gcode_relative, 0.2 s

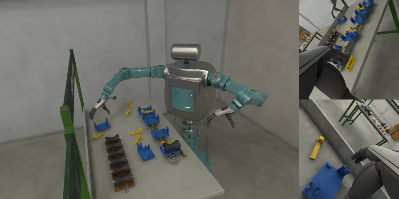R 612 -438 98, -1 1 -100, 93 -36 -1, 96, tips 15 -21 118, 21 115 119, 4 115 120. L 438 400 191, 0 0 -100, -34 94 0, 96, tips 15 22 118, 21 -115 119, 5 -115 120. Base. Camera 1491 703 849, -72 -55 -42, -59 81 -5

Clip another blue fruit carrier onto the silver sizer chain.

T1 G91 G1 X1.3 Y-3.4 Z0.1 A-0.5 B-0.1 C0.4 S96.0
